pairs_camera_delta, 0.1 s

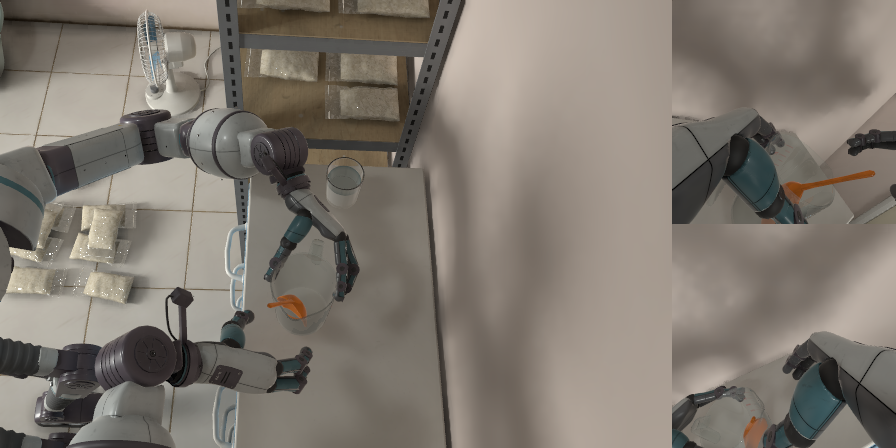R -100 184 1084, 27 -21 94, 82 56 -11, 89, tips 22 3 153, 29 113 154, 5 113 154. L -51 106 1224, -25 97 -5, -97 -25 5, 107, tips 21 9 153, 29 -120 156, 6 -116 155. Camera 2154, 8 -46 -88

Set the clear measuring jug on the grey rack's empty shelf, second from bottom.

R: position x=+0 y=+0 z=+0 grip=+1 thumb thumb_x=+0 thumb_y=+0 thumb_z=+0 index index_x=+0 index_y=+0 index_z=+0 middle middle_x=+0 middle_y=+0 middle_z=+0 | L: position x=-17 y=-15 z=+3 rotation rx=+0.1 ry=-0.9 rz=-0.7 grip=-15 thumb thumb_x=+0 thumb_y=-27 thumb_z=+4 index index_x=+0 index_y=+12 index_z=+2 middle middle_x=+0 middle_y=+16 middle_z=-1
